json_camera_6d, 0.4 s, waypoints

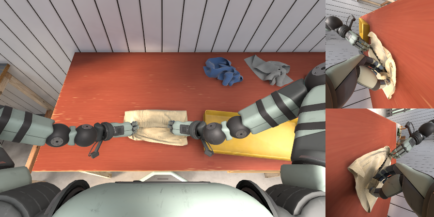R 69 80 674, 0 -8 100, -100 2 1, 31, tips 12 18 104, 18 61 105, 4 61 105, -11 61 102. L -147 83 670, 0 -8 100, -100 0 0, 31, tips 13 -18 104, 17 -61 105, 3 -61 105, -11 -61 102. Base. Head 0 62. Camera 1516, 0 -47 -88
{"right": {"position": [0.069, 0.080, 0.674], "rotation": [0.017, 0.997, 0.080, -1.000, 0.017, 0.005], "gripper": 0.031, "thumb": [0.012, 0.018, 0.104], "index": [0.018, 0.061, 0.105], "middle": [0.004, 0.061, 0.105], "ring": [-0.011, 0.061, 0.102]}, "left": {"position": [-0.147, 0.083, 0.670], "rotation": [0.000, 0.997, 0.082, -1.000, 0.000, 0.004], "gripper": 0.031, "thumb": [0.013, -0.018, 0.104], "index": [0.017, -0.061, 0.105], "middle": [0.003, -0.061, 0.105], "ring": [-0.011, -0.061, 0.102]}, "base": [0.000, 0.000, 0.000], "head": [0.001, 1.082]}

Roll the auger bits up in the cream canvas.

{"right": {"position": [0.069, 0.084, 0.652], "rotation": [0.012, 1.000, 0.018, -1.000, 0.012, -0.003], "gripper": 0.030, "thumb": [0.012, 0.017, 0.105], "index": [0.018, 0.061, 0.106], "middle": [0.004, 0.061, 0.106], "ring": [-0.011, 0.061, 0.102]}, "left": {"position": [-0.148, 0.087, 0.648], "rotation": [-0.009, 1.000, 0.015, -1.000, -0.009, 0.000], "gripper": 0.030, "thumb": [0.012, -0.017, 0.104], "index": [0.017, -0.061, 0.105], "middle": [0.004, -0.061, 0.105], "ring": [-0.011, -0.061, 0.102]}, "base": [0.000, 0.000, 0.000], "head": [0.004, 1.080]}
